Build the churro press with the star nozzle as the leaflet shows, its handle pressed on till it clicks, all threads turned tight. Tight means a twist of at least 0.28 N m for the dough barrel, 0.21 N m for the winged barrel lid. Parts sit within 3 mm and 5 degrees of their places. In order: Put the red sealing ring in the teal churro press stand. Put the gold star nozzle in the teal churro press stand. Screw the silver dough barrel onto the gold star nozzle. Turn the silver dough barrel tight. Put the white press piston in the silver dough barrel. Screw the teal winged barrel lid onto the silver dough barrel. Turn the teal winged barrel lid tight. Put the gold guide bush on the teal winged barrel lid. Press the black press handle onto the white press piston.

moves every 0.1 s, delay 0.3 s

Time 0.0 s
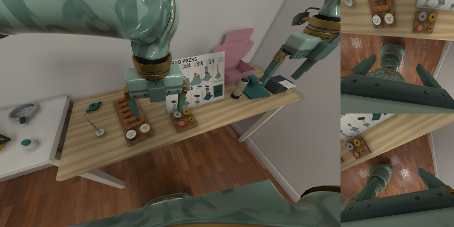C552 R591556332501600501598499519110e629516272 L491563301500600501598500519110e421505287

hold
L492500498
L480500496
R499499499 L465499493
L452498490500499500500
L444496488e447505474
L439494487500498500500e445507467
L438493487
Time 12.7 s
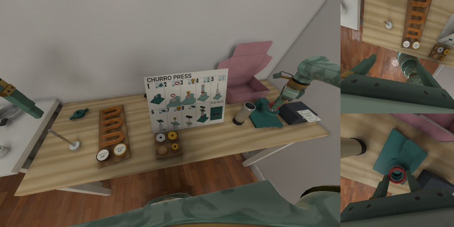C552 R641615356500600500566500575046e622541289 L405554287500600500597500525110e366520231

hold
hold
R500500499500500500497
R500500499500500500514
hold
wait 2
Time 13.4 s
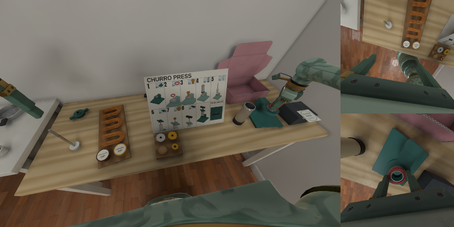C552 R641616356500600500566500575046e621541289 L405554287500600500597500525110e366520231

R500497500
R500486500
R497473500500500500504
R484464500
R468462501
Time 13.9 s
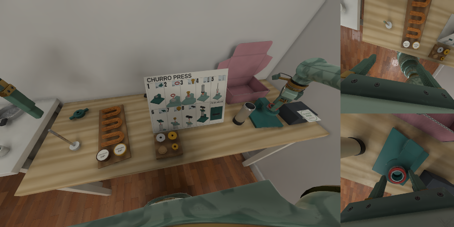C552 R641616356500600500566500575060e621541289 L405554287500600500597500525110e366520231

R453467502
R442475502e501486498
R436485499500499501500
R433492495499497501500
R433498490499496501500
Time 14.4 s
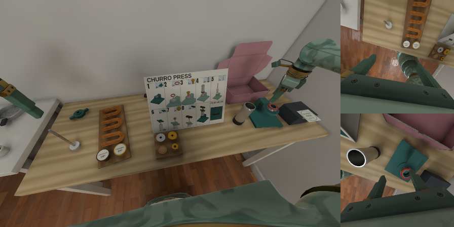C552 R627599357501600500566499575064e625535285 L405554287500600500597500525110e366520231

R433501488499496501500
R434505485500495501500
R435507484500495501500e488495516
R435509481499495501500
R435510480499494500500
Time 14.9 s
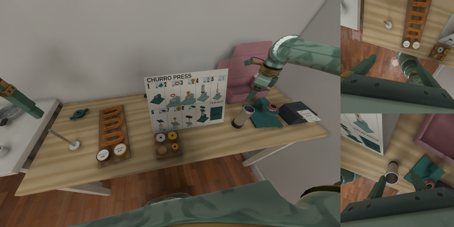C552 R593596353501600500562499578064e623532286 L405555287500600500597500525110e366520231

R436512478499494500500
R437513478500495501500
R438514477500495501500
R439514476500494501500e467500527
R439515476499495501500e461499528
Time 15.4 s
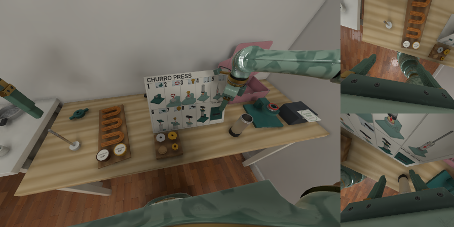C552 R564600344501600500555499583064e615530296 L405554287500600500597500525110e366520231

R440516475499496501500
R439517475500496501500
R441517474500497501500
R445517476500498501500
R451517478
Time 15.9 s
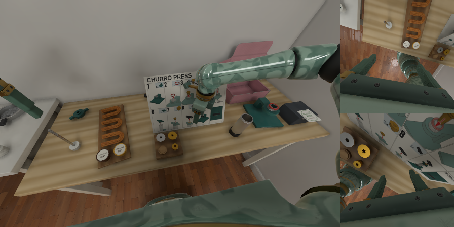C552 R532608332501600500548500588064e597529310 L405554287500600500597500525110e366520231

R462516483
R473514488
R486508493
hold
hold
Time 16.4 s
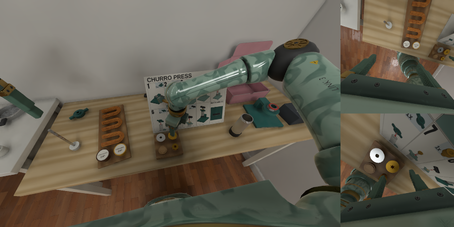C552 R505617319500600500545500589064e573534318 L405554287500600500597500525110e366520231

R500499500500500500500
hold
hold
R501508499
R501516499
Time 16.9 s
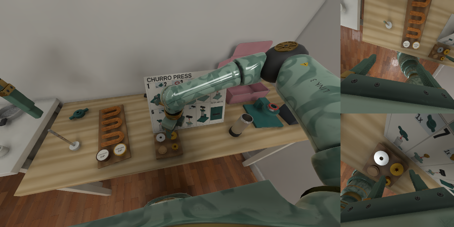C552 R502619318500600500545500589064e569536319 L405554287500600500597500525110e366520231

R500519499
R500517500
R500515499
R500512499
R500508499
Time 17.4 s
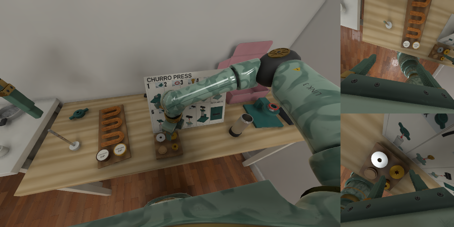C552 R502625318500600500545500589064e568539319 L405554287500600500597500525110e366520231

R500505500
R500503500
hold
hold
hold
